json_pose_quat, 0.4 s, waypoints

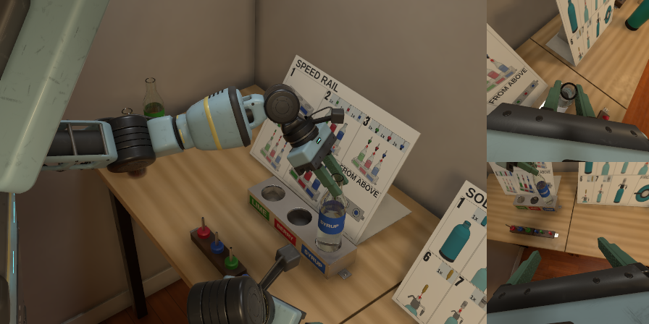R 443 -50 1071, 50 42 -76, 65 -76 0, 110. L 678 265 987, 47 -45 -76, -70 -71 0, 27. Base. Camera 247 -536 1794, 21 74 -64, 96 -28 0
{"right": {"position": [0.443, -0.050, 1.071], "rotation": [0.118, -0.881, -0.324, -0.325], "gripper": 0.110}, "left": {"position": [0.678, 0.265, 0.987], "rotation": [0.130, 0.868, -0.355, 0.323], "gripper": 0.027}, "base": [0.000, 0.000, 0.000]}

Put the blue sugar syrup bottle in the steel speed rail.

{"left": {"position": [0.677, 0.265, 0.978], "rotation": [0.130, 0.868, -0.354, 0.323], "gripper": 0.000}}
